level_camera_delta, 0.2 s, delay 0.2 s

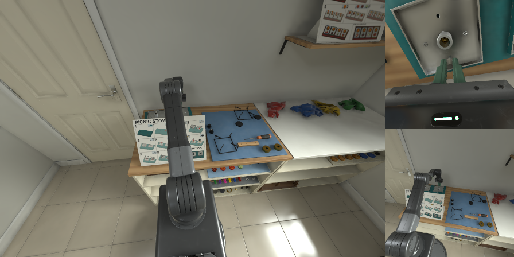R -112 666 899, -2 100 1, -100 -2 -2, 11. Base. Head -6 46. Camera 759, 0 72 69, 100 0 0

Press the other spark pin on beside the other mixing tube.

R498509499500500501489 B500500500
